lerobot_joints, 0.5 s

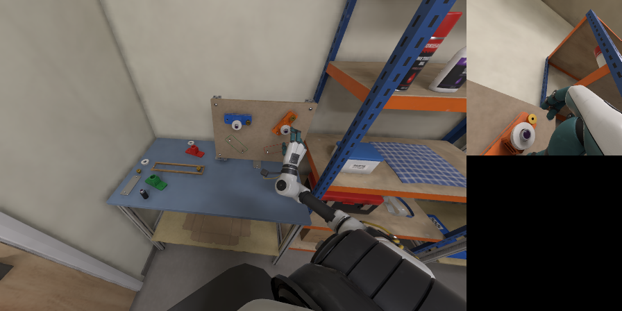R joints -13 47 86 -94 -66 152, 435 -544 1136, 81 -59 0, -15 -21 97, 64, tips 15 4 125, 22 90 126, 6 77 122, -10 40 66, -21 39 59. Torso joints 434. Base. Head -30 42. Camera 63 -48 1544, 64 -37 -67, -50 -87 0
{"j1.pos": -13.1, "j2.pos": 47.3, "j3.pos": 85.5, "j4.pos": -94.1, "j5.pos": -66.3, "j6.pos": 151.9, "grip.pos": 67, "thumb_x.pos": 14.7, "thumb_y.pos": 4.3, "thumb_z.pos": 125.1, "index_x.pos": 22.2, "index_y.pos": 90.3, "index_z.pos": 126.2, "middle_x.pos": 5.8, "middle_y.pos": 77.0, "middle_z.pos": 122.1, "ring_x.pos": -9.8, "ring_y.pos": 40.0, "ring_z.pos": 66.2, "little_x.pos": -21.1, "little_y.pos": 39.2, "little_z.pos": 59.4, "t1.pos": 434.2, "forward.pos": 0.0, "left.pos": 0.0, "turn_left.pos": 0.0, "pan.pos": -29.9, "tilt.pos": 41.9}

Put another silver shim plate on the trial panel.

{"j1.pos": -13.1, "j2.pos": 47.3, "j3.pos": 85.5, "j4.pos": -94.1, "j5.pos": -66.3, "j6.pos": 151.9, "grip.pos": 74, "thumb_x.pos": 15.7, "thumb_y.pos": -11.7, "thumb_z.pos": 123.1, "index_x.pos": 15.2, "index_y.pos": 106.0, "index_z.pos": 124.3, "middle_x.pos": 6.6, "middle_y.pos": 42.9, "middle_z.pos": 76.4, "ring_x.pos": -9.8, "ring_y.pos": 40.1, "ring_z.pos": 66.2, "little_x.pos": -20.9, "little_y.pos": 39.1, "little_z.pos": 59.4, "t1.pos": 434.2, "forward.pos": 0.1, "left.pos": -0.1, "turn_left.pos": 0.0, "pan.pos": -29.8, "tilt.pos": 41.9}
